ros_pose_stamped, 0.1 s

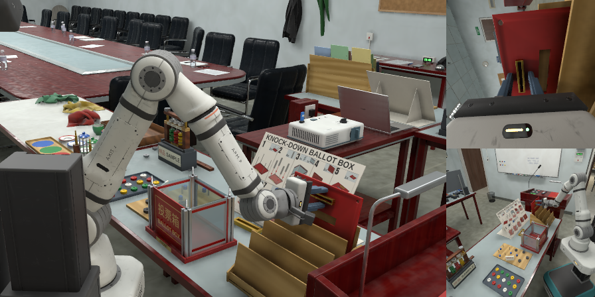R 174 -587 238, 63 -76 -18, -12 13 -98, 32. Base. Camera -964 -350 755, 95 1 -32, 2 -100 2
pose: {position: {x: 0.1742, y: -0.5872, z: 0.2380}, orientation: {x: -0.262, y: 0.720, z: -0.605, w: 0.216}}
gripper: {position: 0.0323}
base: {forward: 0.0000, left: 0.0000, turn_left: 0.000}

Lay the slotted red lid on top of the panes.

pose: {position: {x: 0.1740, y: -0.5871, z: 0.2379}, orientation: {x: -0.259, y: 0.719, z: -0.606, w: 0.219}}
gripper: {position: 0.0003}
base: {forward: 0.0001, left: 0.0000, turn_left: 0.000}
